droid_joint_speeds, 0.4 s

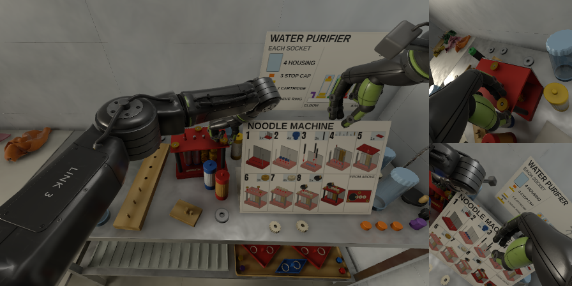R joints 128 67 -95 119 92 -82 43, 424 -259 1177, 0 0 -100, 98 17 0, 12, tips 15 33 124, 24 60 126, 7 61 125, -10 40 66, -22 39 59. L joints 93 -9 -96 55 66 -108 123, 560 -23 989, 0 -1 -100, -45 -89 1, 28, tips 15 -25 124, 24 -69 126, 7 -68 125, -10 -40 66, -22 -39 60. Torso joints 427. Base. Head 1 43. Camera 106 -2 1401, 73 2 -69, 2 -100 0

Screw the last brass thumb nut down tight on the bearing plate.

[0.00, 0.00, 0.00, 0.00, 0.00, 0.00, 0.00, 0.87, 0.000, 0.000, 0.000, 0.000, 0.000, 0.000, 0.000, 0.000, 0.000, 0.000, 0.000, 0.000, 0.000, 0.000, 0.000, -0.05, -0.25, 0.06, -0.55, 0.04, -0.17, 0.21, 0.71, 0.000, 0.000, 0.000, 0.000, 0.000, 0.000, 0.000, 0.000, 0.000, 0.000, 0.000, 0.000, 0.000, 0.000, 0.000, 0.000, 0.000, 0.000, 0.000, 0.00, 0.00]
